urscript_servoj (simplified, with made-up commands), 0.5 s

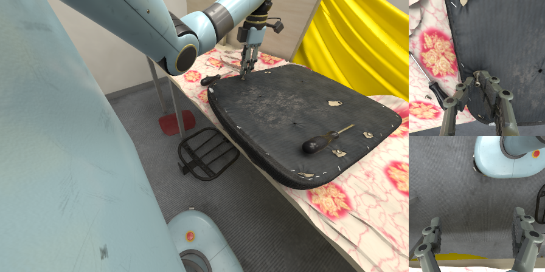R joints -24 0 133 0 -106 0, 217 -241 743, 0 0 -100, 0 100 0, 104. L joints 38 23 72 20 -109 153, 546 425 844, 0 0 -100, -34 -94 0, 9. Torso joints 434. Camera 116 63 1104, 34 52 -78, 83 -55 0
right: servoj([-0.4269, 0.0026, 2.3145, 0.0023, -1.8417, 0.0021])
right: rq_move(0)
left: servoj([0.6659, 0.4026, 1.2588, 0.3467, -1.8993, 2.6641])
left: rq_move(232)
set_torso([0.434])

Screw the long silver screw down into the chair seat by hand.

left: servoj([0.6671, 0.4025, 1.2577, 0.3468, -1.8984, 1.5539])
left: rq_move(242)
